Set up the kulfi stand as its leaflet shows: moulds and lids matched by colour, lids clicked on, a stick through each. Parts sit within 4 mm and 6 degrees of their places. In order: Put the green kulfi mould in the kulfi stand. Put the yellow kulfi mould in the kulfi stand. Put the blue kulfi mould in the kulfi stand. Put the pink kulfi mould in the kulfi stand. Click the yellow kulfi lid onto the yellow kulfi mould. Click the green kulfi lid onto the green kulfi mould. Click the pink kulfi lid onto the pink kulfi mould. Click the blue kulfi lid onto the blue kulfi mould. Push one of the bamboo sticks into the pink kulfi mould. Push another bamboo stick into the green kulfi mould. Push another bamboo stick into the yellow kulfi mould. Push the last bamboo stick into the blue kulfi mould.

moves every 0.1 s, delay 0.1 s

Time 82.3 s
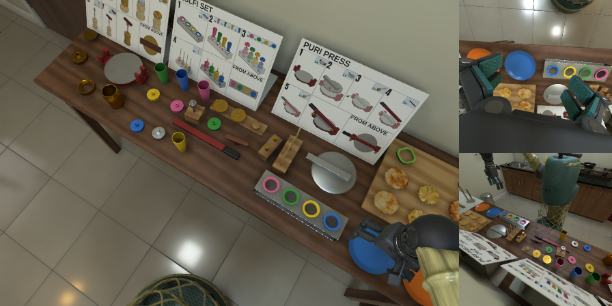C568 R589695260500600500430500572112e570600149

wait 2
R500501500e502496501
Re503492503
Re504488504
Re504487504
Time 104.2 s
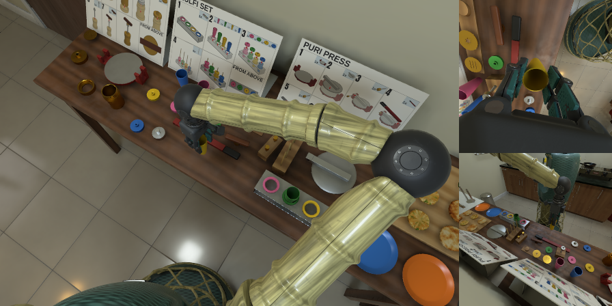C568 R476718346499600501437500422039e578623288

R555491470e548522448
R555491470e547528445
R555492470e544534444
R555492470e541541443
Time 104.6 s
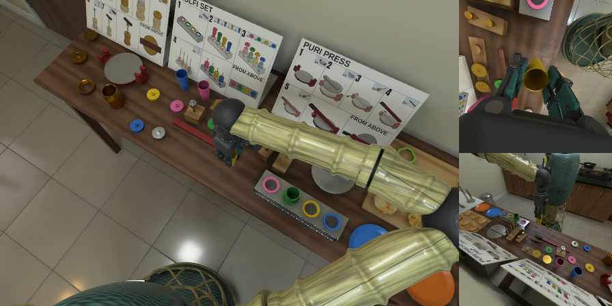C568 R502714331499600501437500422039e599633264

R553492471e536546445
R550493472e531552448
R549493474
R548493474
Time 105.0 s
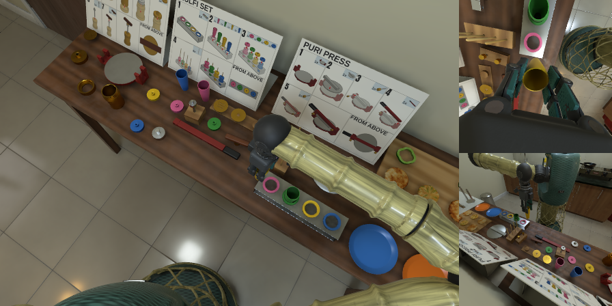C568 R522711320499600501437500422039e616654239

R547493474
R546494474
R547496474e504564465
R547504475e500554462
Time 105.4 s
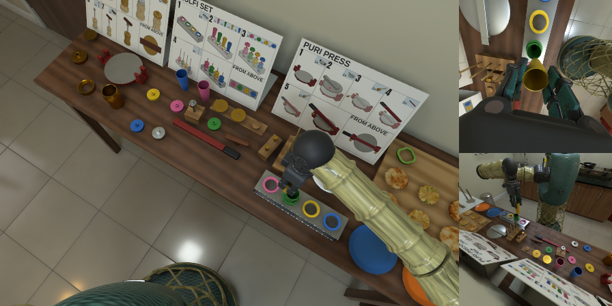C568 R545708307498600501437500422039e622684221

R543513476e497544461
R529522483e497528465
R516525491500500498500e496515477
R506520497
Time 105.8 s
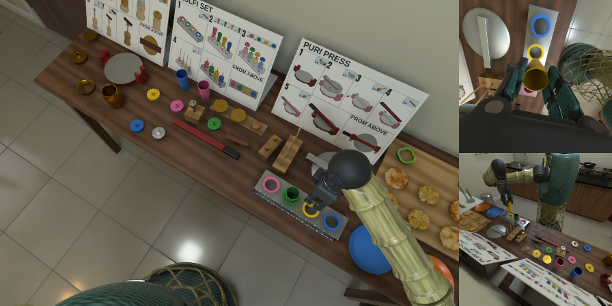C568 R562713298499600500437499422039e621703205

R501511499
R499505500
hold
R500500500
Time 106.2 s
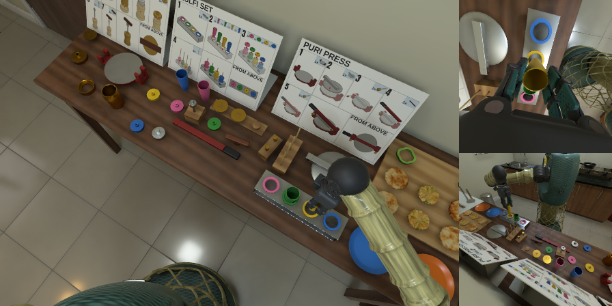C568 R564719297500600500437500422039e621706201

hold
R499499500
hold
hold
R499508500
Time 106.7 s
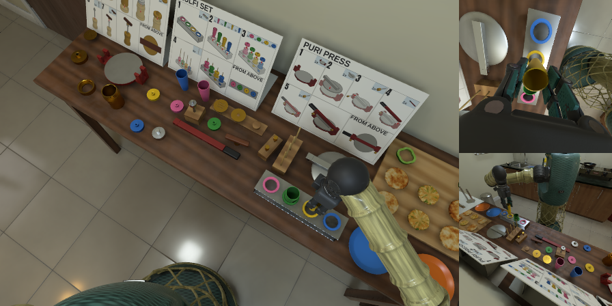C568 R564719297500600500437500422039e621706201

R499518500
R500527500
R500532500
R500530499
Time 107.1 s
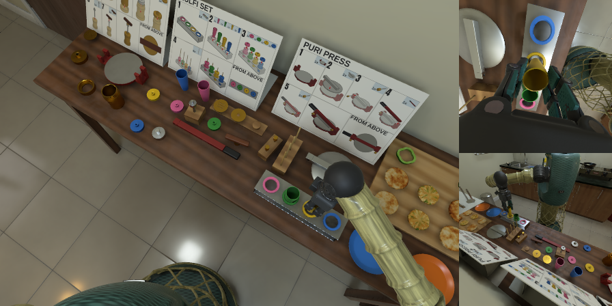C568 R564728297500600500437500422039e620708199

R499524498
R499516499
R499510500
R500504500
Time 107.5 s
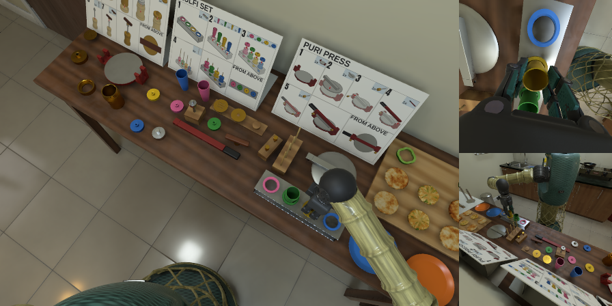C568 R564737297500600500437500422039e619710195

hold
hold
hold
R499500500500500500514
hold
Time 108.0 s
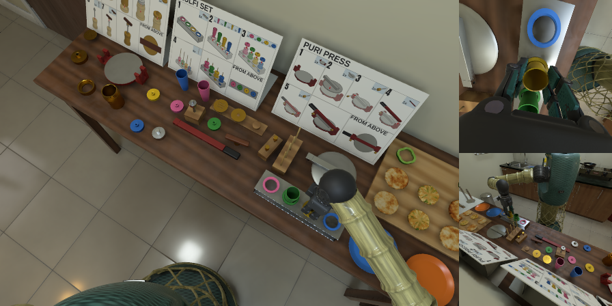C568 R564738297500600500437500422039e619711194

hold
hold
R499494500500500500511
R500485500
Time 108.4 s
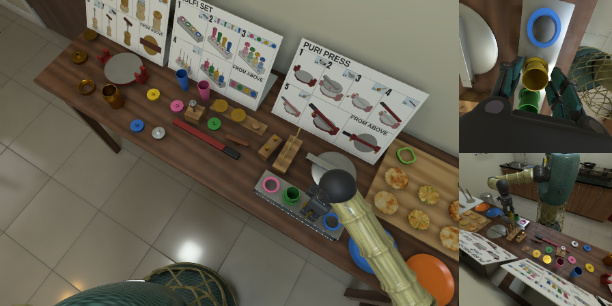C568 R564738297500600500437500422057e619711194

R494474504
R483466512
R469470522
R458482530
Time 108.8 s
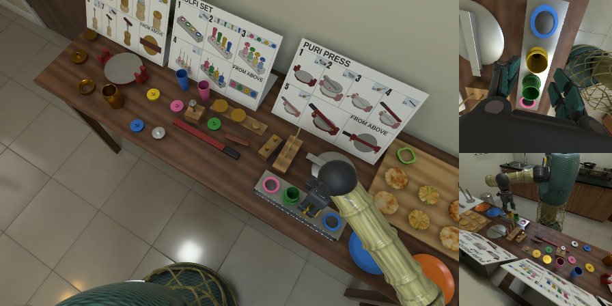C568 R559726300500600501437500422064e621705201

R453492534
R452497535
R453498536
R455498539
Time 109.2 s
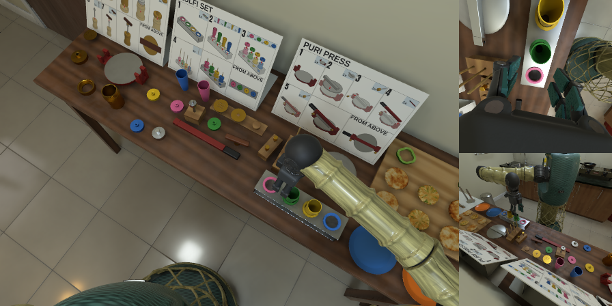C568 R543723313501600500437500422064e622680225

R455498541
R455498545
R455497548
R455497550
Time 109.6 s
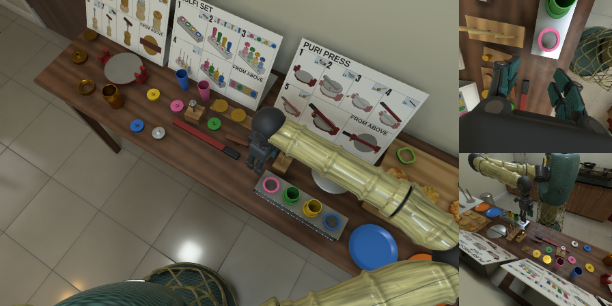C568 R521722334501600499437500422064e613657252

R456498551e462472558
R457498552e461480555
R459498553e459484552
R459498553e457487549
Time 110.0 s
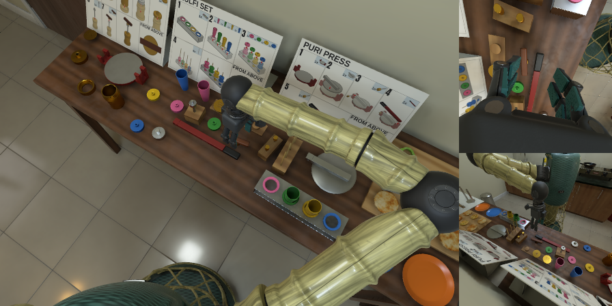C568 R503721356501600499437500422064e596643279

R459498553501500501500e456490546
R460498553e455494543
R462498554e454497541
R462498554e453500539
